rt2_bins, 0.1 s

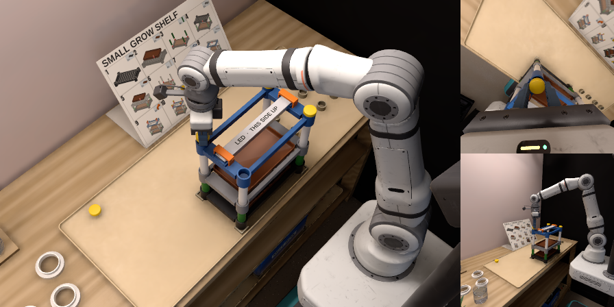R 513 163 301, 0 0 -100, 71 -70 0, 31. Base. Camera -27 625 1286, 39 -40 -83, -71 -70 0

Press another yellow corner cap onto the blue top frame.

0 128 128 127 128 128 128 212 128 128 128
